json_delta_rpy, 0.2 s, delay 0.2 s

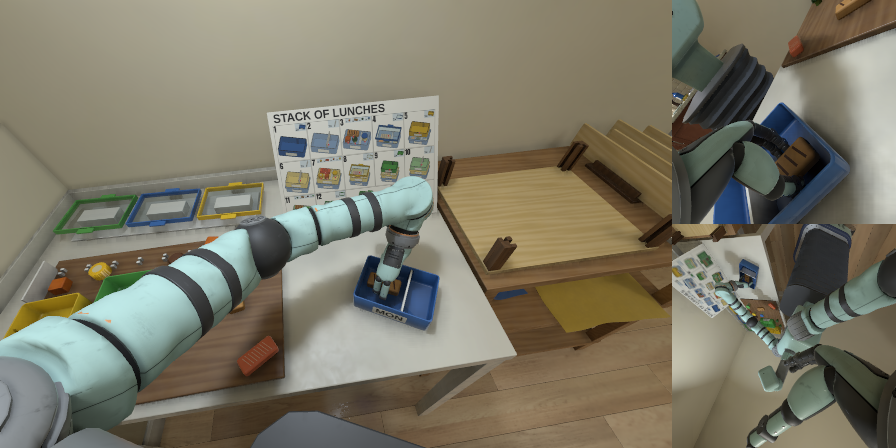R 139 -453 630, 38 83 41, -28 53 -80, 81, tips 13 -10 103, 18 89 104, 3 90 105. L 457 21 22, 10 -1 -99, 99 -10 10, 29, tips 13 -19 104, 20 -61 105, 6 -61 105. Base. Head 16 42. Camera 136 21 570, 63 21 -75, 28 -96 -4

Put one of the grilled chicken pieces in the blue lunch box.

{"left": {"grip": 0.43, "thumb": {"thumb_x": -0.2, "thumb_y": 6.6, "thumb_z": 0.2}, "index": {"index_x": -0.1, "index_y": -4.4, "index_z": 0.0}, "middle": {"middle_x": 0.1, "middle_y": -4.5, "middle_z": 0.2}}}
